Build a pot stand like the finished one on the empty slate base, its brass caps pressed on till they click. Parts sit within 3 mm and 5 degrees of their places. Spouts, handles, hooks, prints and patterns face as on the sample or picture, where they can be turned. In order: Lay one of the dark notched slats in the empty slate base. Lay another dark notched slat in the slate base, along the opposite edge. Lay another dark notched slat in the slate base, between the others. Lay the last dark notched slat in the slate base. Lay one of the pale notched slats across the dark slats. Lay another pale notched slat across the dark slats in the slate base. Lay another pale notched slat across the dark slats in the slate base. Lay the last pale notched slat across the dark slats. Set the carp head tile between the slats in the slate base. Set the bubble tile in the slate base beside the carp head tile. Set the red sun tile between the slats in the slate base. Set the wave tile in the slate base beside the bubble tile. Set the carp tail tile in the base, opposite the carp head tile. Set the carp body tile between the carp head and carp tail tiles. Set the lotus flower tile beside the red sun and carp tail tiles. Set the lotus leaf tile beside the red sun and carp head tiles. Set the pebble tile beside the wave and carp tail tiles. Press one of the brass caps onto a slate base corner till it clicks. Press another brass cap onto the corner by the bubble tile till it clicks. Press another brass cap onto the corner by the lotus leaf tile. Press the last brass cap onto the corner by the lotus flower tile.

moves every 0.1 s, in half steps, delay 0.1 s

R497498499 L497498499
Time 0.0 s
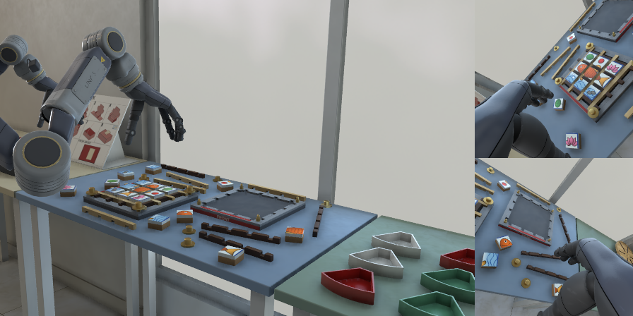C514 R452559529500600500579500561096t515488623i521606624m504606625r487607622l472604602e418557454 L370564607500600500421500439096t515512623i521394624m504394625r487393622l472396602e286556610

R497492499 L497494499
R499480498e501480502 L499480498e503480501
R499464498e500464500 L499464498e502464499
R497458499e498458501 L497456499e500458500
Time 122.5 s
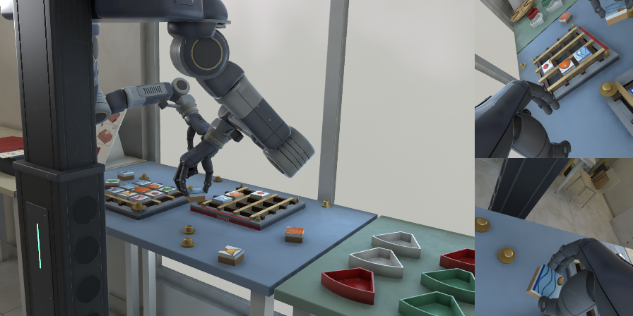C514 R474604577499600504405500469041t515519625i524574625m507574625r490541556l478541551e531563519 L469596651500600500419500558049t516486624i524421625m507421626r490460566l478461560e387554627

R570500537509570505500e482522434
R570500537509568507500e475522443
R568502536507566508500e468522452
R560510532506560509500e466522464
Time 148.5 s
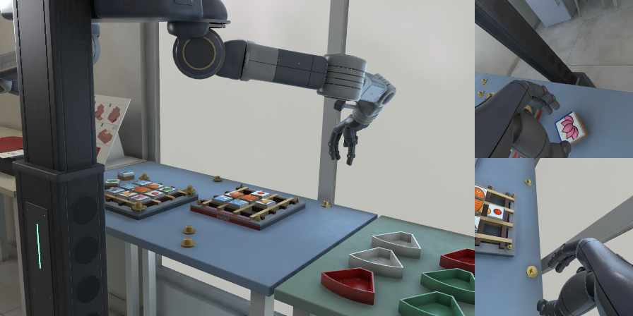C514 R577583598500600500458500591049t515514625i524578625m507579626r490540566l479539560e555520509 L365611628501600500481500598049t516486624i524421625m507421626r490460566l478461560e329529596

L499500498
L499506498
L501514497
L501520497
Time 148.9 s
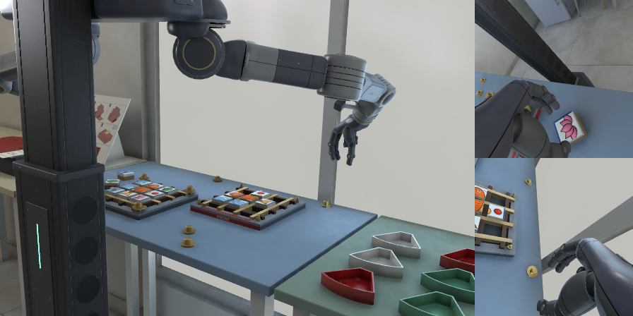C514 R577583598500600500458500591049t515514625i524578625m507579626r490540566l479539560e555520509 L365612628500600500481500598049t516486624i524421625m507421626r490460566l478461560e329529596

L501522497
L499522498
L499522498
L499518498
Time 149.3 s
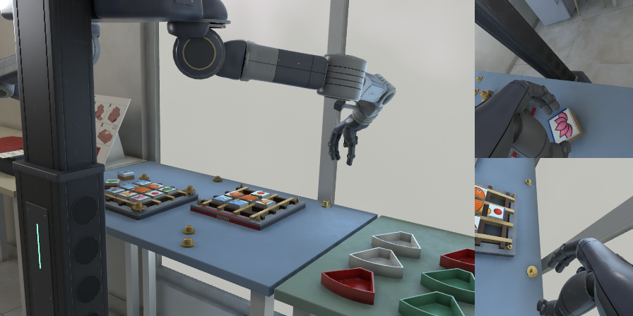C514 R577583598500600500458500591049t515514625i524578625m507579626r490540566l479539560e555520509 L365617628500600500481500598049t516486624i524421625m507421626r490460566l478461560e330532596

L499510498
L499504498
hold
hold
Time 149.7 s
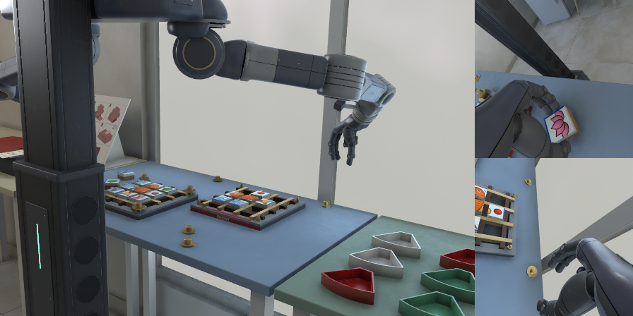C514 R577583598500600500458500591049t515514625i524578625m507579626r490540566l479539560e555520509 L365620628500600500481500598049t516486624i524421625m507421626r490460566l478461560e331534597

Lt499496500i500504500m500505500
Lt499495500i500505500
Lt500495500i500505500m500506500
Lt500499500i500505500m500506500
Lt500497500i500501500m500502499
Lt501492499i500502500m499502499r500500498l501500498
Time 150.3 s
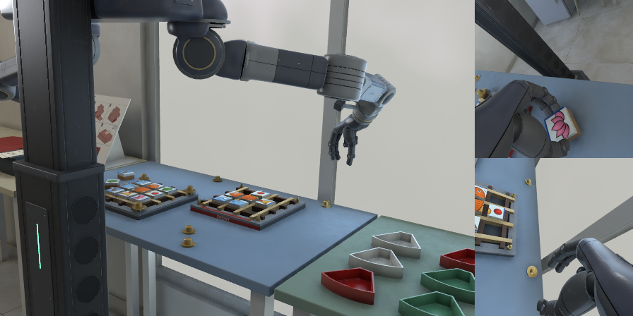C514 R577583598500600500458500591049t515514625i524578625m507579626r490540566l479539560e555520509 L365620628500600500481500598042t515484625i524427625m507427626r490460566l478461560e331534597

L499498498t501489498m499502498r500500497
L499488498t501489498i499504499m500505498r500500497l501500497
L501476497t500491499i499505499m500506499r500500497
L507460497500498500500r500500497l501500498
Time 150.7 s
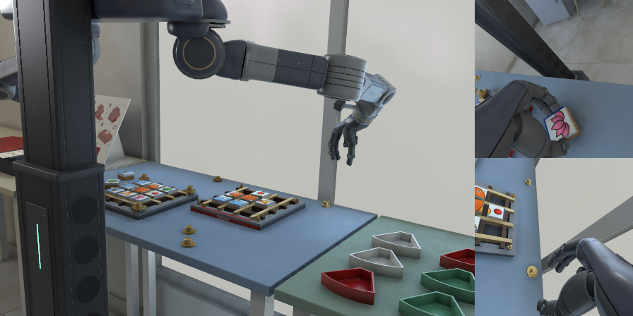C514 R577583598500600500458500591049t515514625i524578625m507579626r490540566l479539560e555520509 L365619628500600500481500598041t515481624i524425626m506426625r490460563l479460557e330533597

L518446497r500500497l500500498e493474503
L545444493500494500500e496472512
L575452490500490500500r500500497l500500498e505470530
L598468487498486501500e516486541
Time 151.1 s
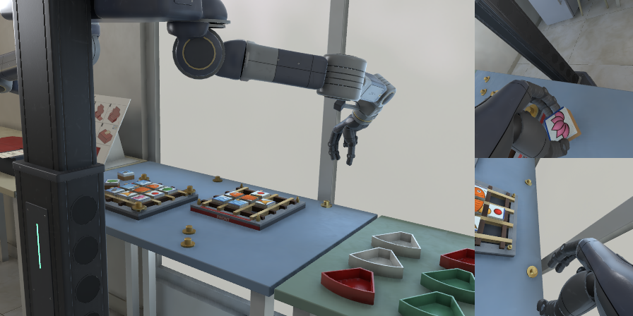C514 R577583598500600500458500591049t515514625i524578625m507579626r490540566l479539560e555520509 L372607627500600500478500597041t515482624i523426625m506426626r490460560l479460554e329526599

R499500498 L611486486498484501500r500499498l500499498e525512542
L616496484499484498500e534530543
L616498484501486497500e538536541
L616498484502486499500r499499499l500499499e547544542
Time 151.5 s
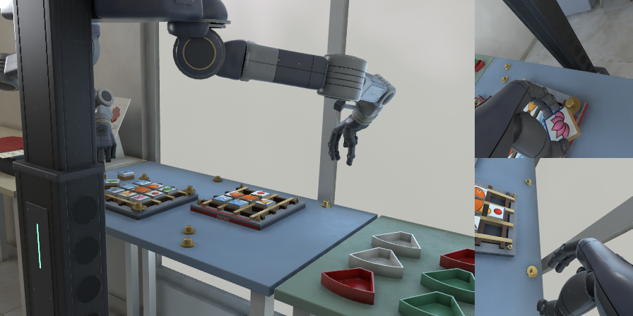C514 R577584598500600500458500591049t515514625i524578625m507579626r490540566l479539560e555520509 L397604624499600499467500594041t515482624i523426625m506426626r491459558l479459552e336531608

L616498484500484500500e552542544
L614500485499484498500e557534546
L614500485501484497500r500498499l500499499e563528546
L615500487502484499500e570526548
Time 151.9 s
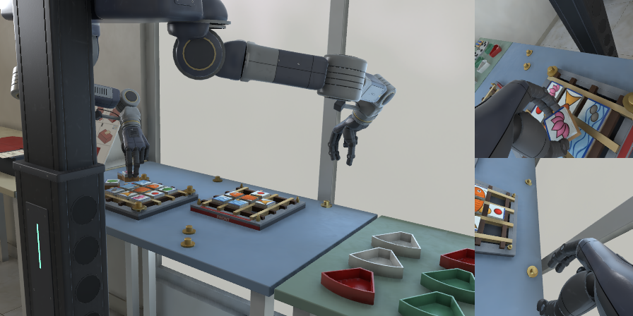C514 R577583598500600500458500591049t515514625i524578625m507579626r490540566l479539560e555520509 L424604621499600499456500590041t515482624i523426625m506426626r490459557l478458552e349539618

L614500485500484500500e576524545
L614500485499484498500e581520543
L615500487501484497500e586516539
L615500487501484497500e590514533
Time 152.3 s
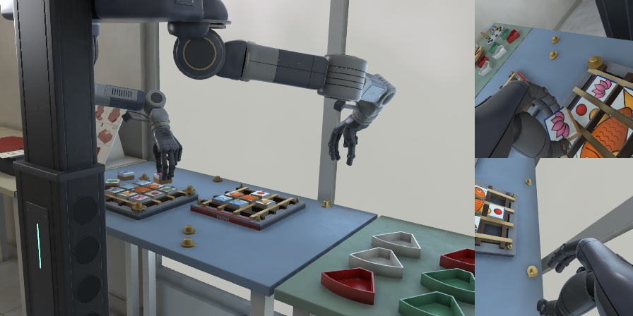C514 R577584598500600500458500591049t515514625i524578625m507579626r490540566l479539560e555520509 L446604618499600499447500585041t515482624i523426625m506426626r490457556l478458551e362542626

L615498487501484497500e592510526
L615498487502484495500e592508520
L613500488503484492500e589506514
L613500488503484492500t499490499e589506508
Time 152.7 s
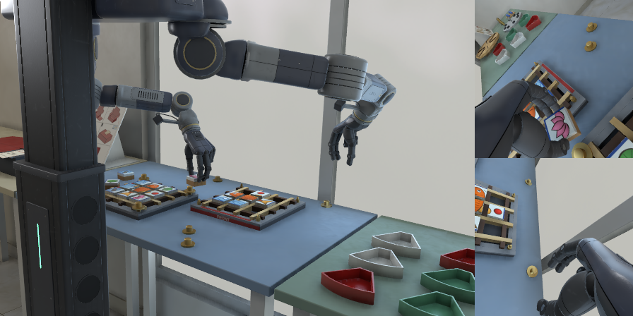C514 R577583598500600500458500591049t515514625i524578625m507579626r490540566l479539560e555520509 L473604614500600499437501578041t515482624i523426625m506426626r490457556l478458551e383545632

L613500488503484490500e591504501
L613500488502484488500e588502495
L612500490502484488500e591500490
L612500490502484488500e592498483
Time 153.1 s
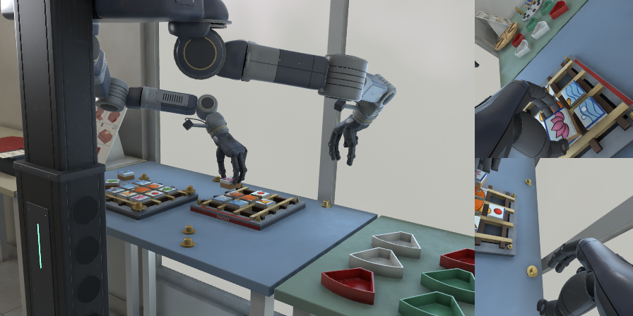C514 R577584598500600500458500591049t515514625i524578625m507579626r490540566l479539560e555520509 L499605611506600500428504570040t514482625i523426625m506426626r490457556l478458551e403545633

L612502490501484491500e591498475
L600510491501486491500e584500469
L581516494501490491500
L549520498502494493500
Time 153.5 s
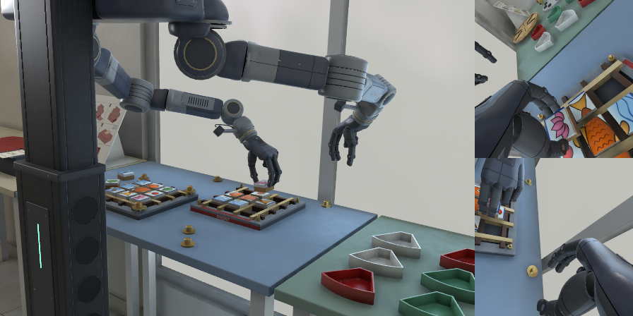C514 R578584598500600500458500591049t515514625i524578625m507579626r490540566l479539560e555520509 L526606608513599501421510561040t514482625i523426625m506426626r490457556l478458551e426545626

L520520501502496495500
L504512505
hold
hold
